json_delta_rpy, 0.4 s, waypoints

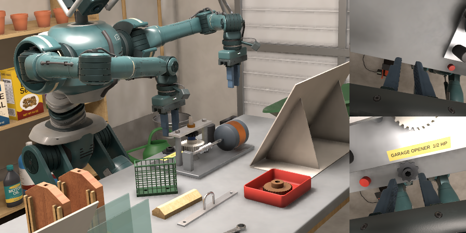R 358 28 75, 1 1 -100, 0 -100 -1, 38. L 409 322 171, 0 0 -100, -1 -100 0, 23. Base. Camera 1487 -1333 625, -61 75 -27, 78 62 -6

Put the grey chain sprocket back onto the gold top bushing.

{"right": {"position": {"x": -8.3, "y": 2.4, "z": -56.2}, "rotation": {"roll": 0.1, "pitch": 0.2, "yaw": 0.5}}, "left": {"position": {"x": 0.1, "y": 0.0, "z": -0.1}, "rotation": {"roll": 0.0, "pitch": 0.0, "yaw": -0.1}}}
